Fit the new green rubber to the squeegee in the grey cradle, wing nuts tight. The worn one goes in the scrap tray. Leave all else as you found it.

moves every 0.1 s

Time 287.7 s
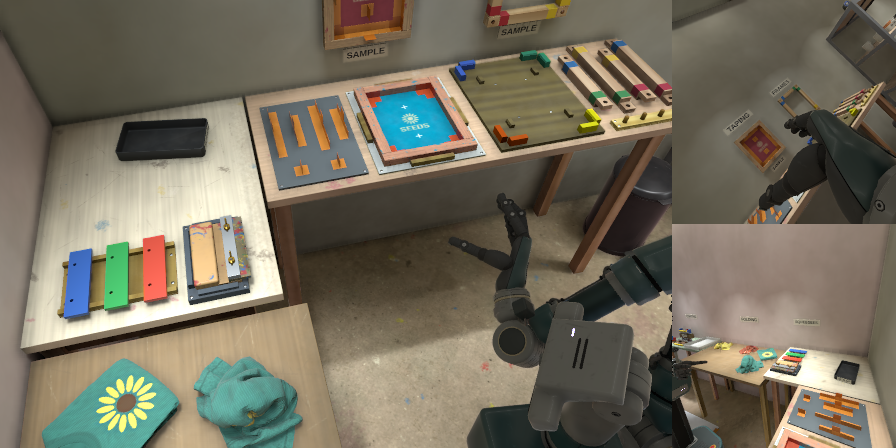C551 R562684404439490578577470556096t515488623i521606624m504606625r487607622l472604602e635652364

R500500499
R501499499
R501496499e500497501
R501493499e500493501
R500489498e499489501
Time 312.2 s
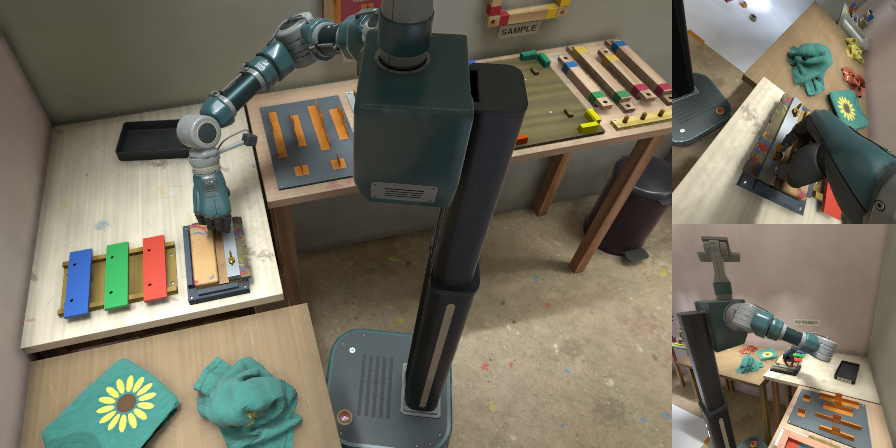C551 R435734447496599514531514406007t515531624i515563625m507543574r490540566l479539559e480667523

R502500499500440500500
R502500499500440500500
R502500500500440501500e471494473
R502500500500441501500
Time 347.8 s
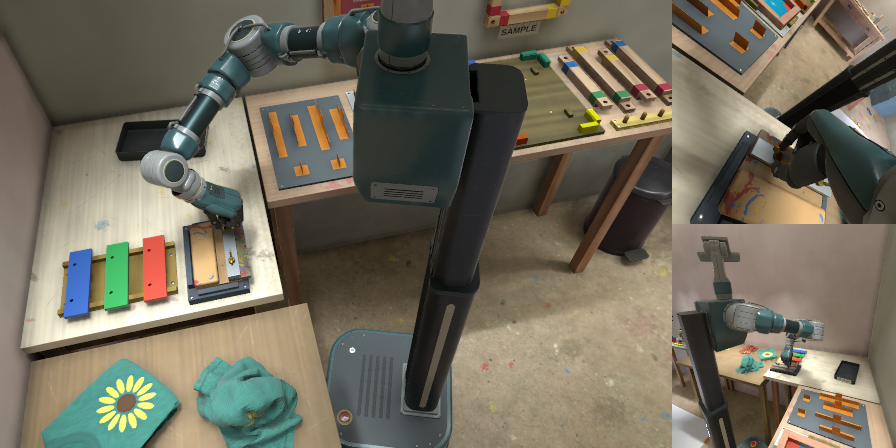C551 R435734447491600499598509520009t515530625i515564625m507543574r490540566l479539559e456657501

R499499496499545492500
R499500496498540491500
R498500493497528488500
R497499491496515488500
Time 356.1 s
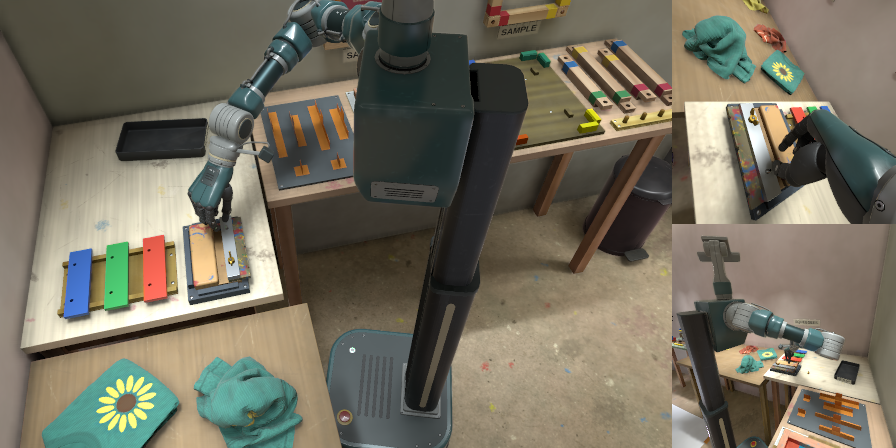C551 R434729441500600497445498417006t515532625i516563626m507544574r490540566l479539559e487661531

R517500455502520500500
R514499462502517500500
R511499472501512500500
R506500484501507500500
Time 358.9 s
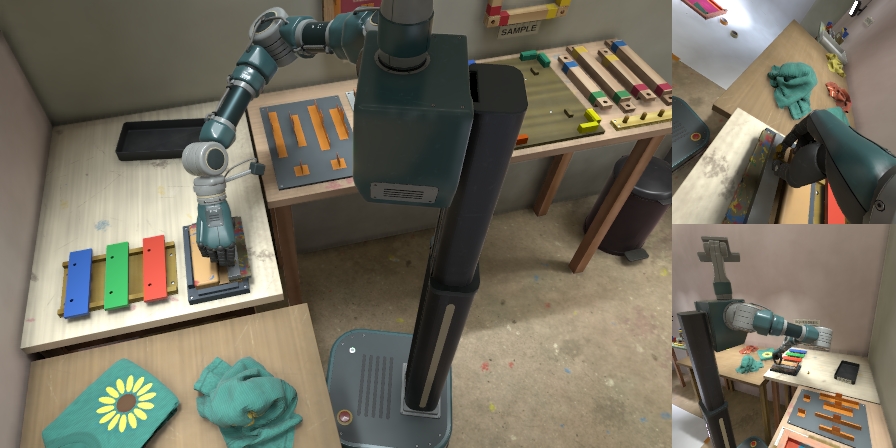C551 R440735424500600500516500401005t515533624i515561626m507544574r490540566l479539559e467660515

R501498498503456502500e477498471
R501497497503445503500t500499500
R502497497503443503500
R503498498503443503500e474493458
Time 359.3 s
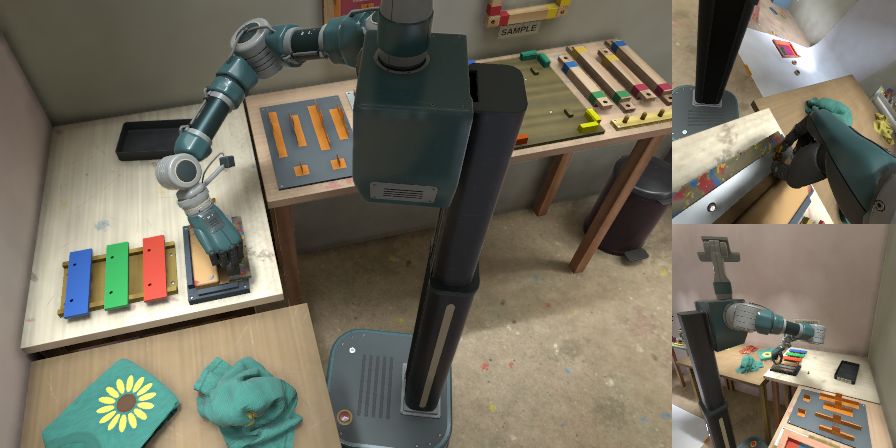C551 R440735424497600503570504428007t515531624i515562625m507544574r490540566l479539559e457660502

R503499499502443504500
R502500500501443505500i500499500
R502500500501443505500e484489465
R501500500500443505500t499502500i500501500
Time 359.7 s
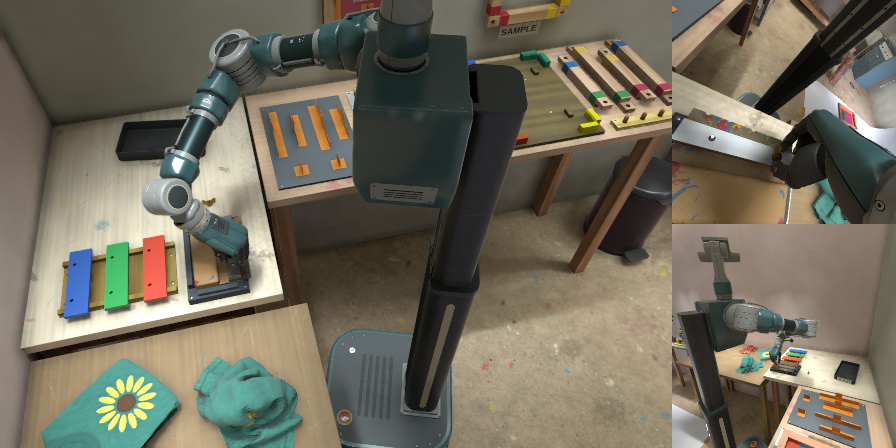C551 R440735424489599498599511510007t516530624i515561625m507544574r490540566l479539559e449656487

R501500500500448504500
R501500500500468502500
R501500500500488501500
Rt498502500i499501501
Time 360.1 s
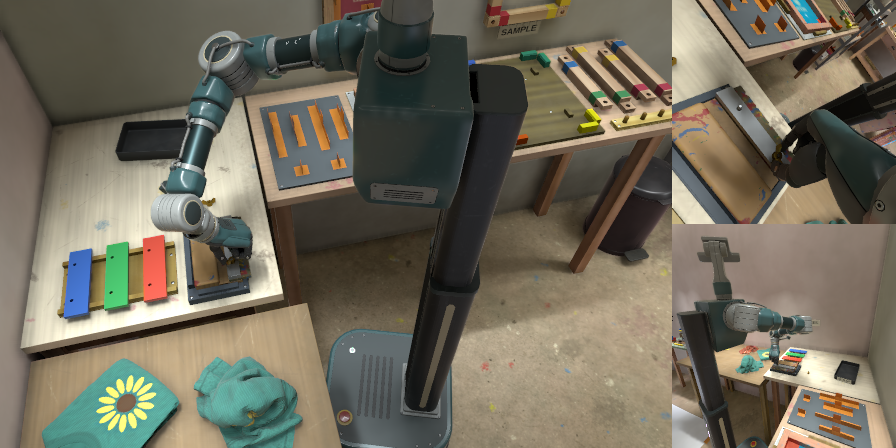C551 R440734424489599492583514555007t516531625i516562625m507544574r490540566l479539559e447653481

hold
hold
R501498499500501500500t499502499i500501500
R502489498500508500500e499493504
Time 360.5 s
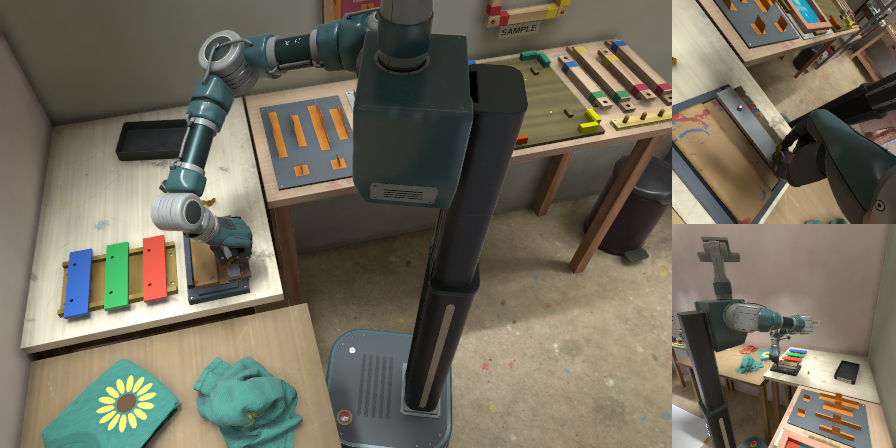C551 R440734424488599492583514553007t515531625i515563626m507544574r490540566l479539559e447653481

R502481498500518500500
R502483498500535500500t499502499
R501492499500549500500t500499500e509505526
R500497499500557499500e513507532
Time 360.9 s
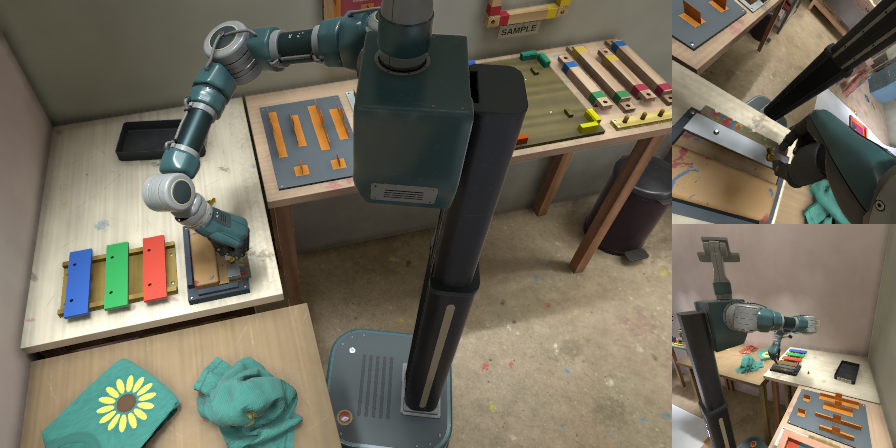C551 R440729424486599500599514504006t514532624i515563626m507544574r490540566l479539559e448652488

R500497498500559499500
R500498498500559500500t501499500e518506536
R500499498500559500500
R500499498500559500500e520501535
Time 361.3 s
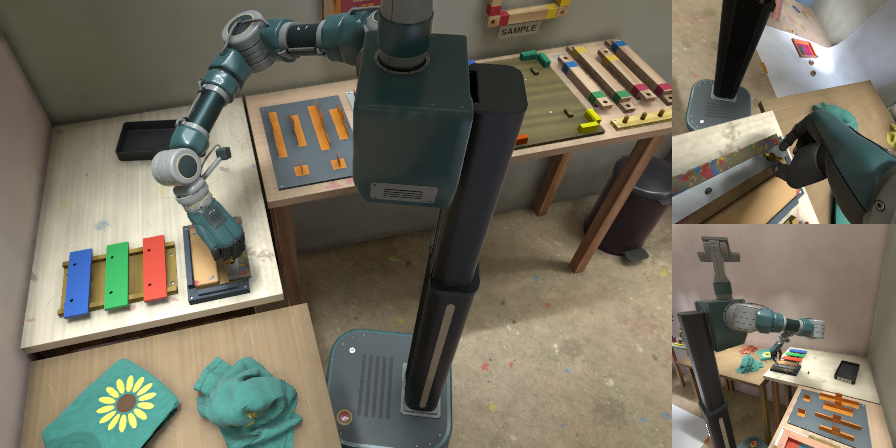C551 R440728424490599510570514430007t515531624i515563626m507544574r490540566l479539559e455654502

R500499498500559500500
R500500499500556500500
R501500498499553500500e521507525
R501500498499553500500e529529520
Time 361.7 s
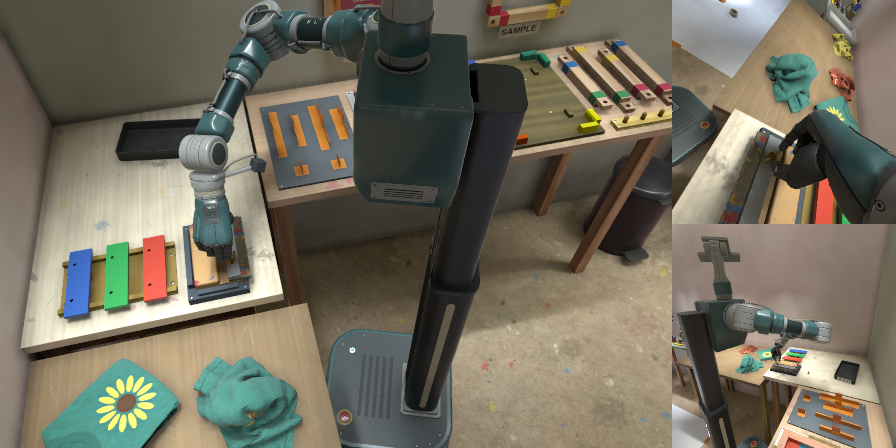C551 R440728424500599514501514401008t515531624i515563626m507544574r490540566l479539559e463655513

R501499498499555500500e539551513
R500500500500558499500e539555504
R499500501500559500500
R499501500501560500500
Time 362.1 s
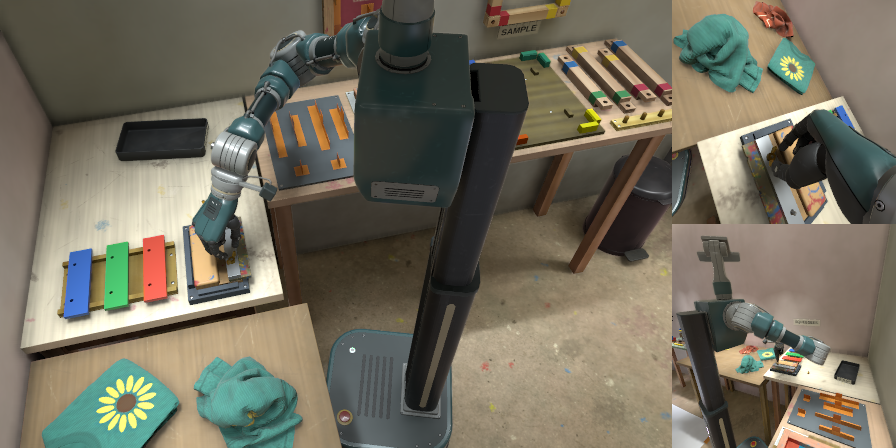C551 R440728424509599510437514424008t515531624i515563626m507544574r490540566l479539559e477674515

R499502499501560500500
R500509499501551500500
R500518500501536500500
R501519500501510500500
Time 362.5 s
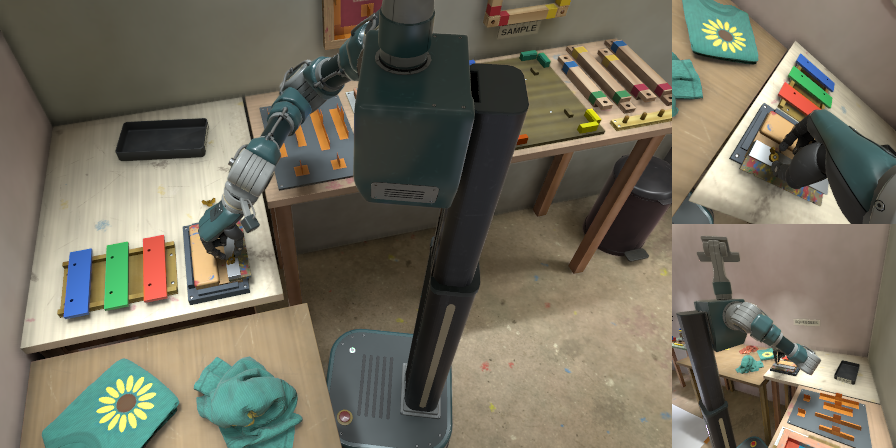C551 R440733424514599502402514484008t515531624i515563626m507544574r490540566l479539559e482687507

R502512499501482500500
R502504499501460500500e491475522
R501501498500448500500e485466524
R501499498500443500500
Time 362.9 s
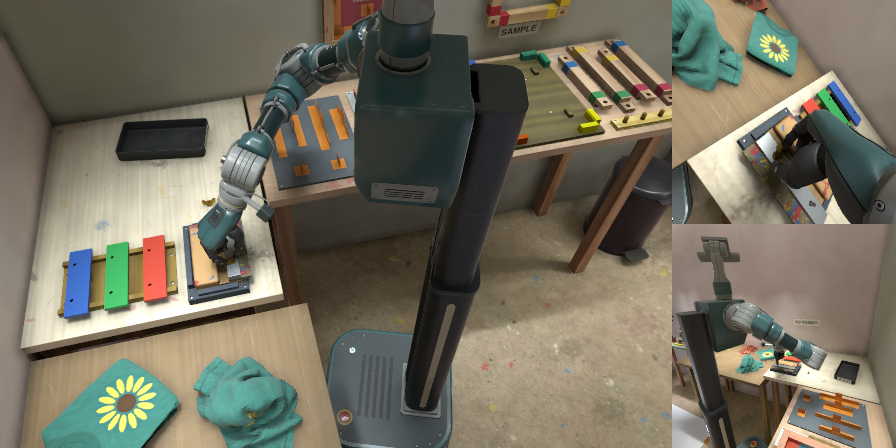C551 R440735424512599509419514443008t516531624i515564626m507544574r490540566l479539559e479680512

R502499497500444501500
R502499498500445501500
R502499498499445500500t499501500
R502499498499445500500t498501500
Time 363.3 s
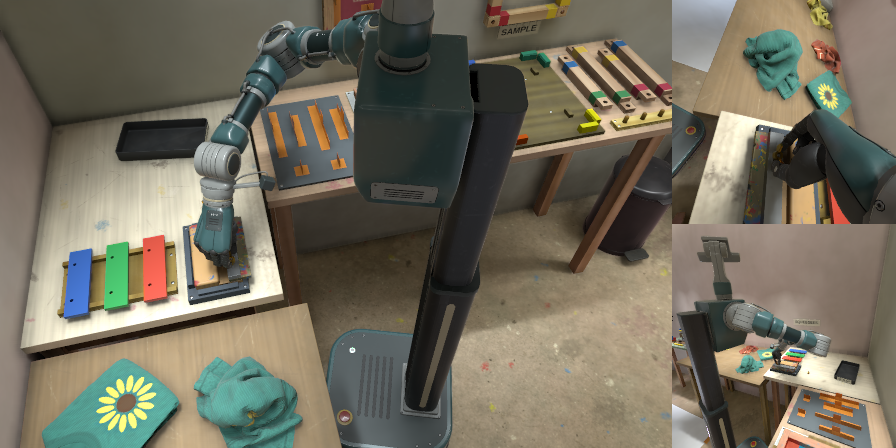C551 R440735424501599514492514401008t516531624i515564626m507544574r490540566l479539559e471667514

R502499498500445500500i500499499
R502499499500444500500i500498499
R502499499500442500500
R503500499500440500500
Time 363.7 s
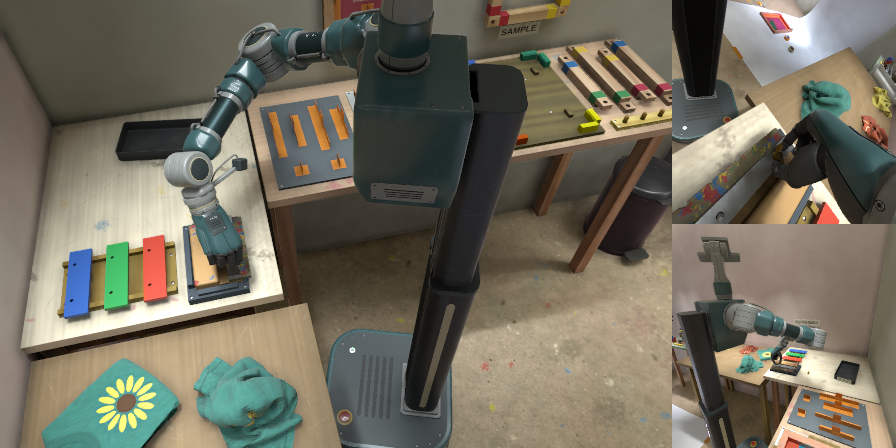C551 R440734424490599510564514425008t515531624i515563625m507544574r490540566l479539559e462663506

R503500499501440500500t500504499i501497499
R502500500501440500500t500508498i501494498m500500497r500500498l500500498e478492463
R502500500501440500500t501512497i501491498r500500497
R502500501501440500500t501512496i501490497m500500497l501500497
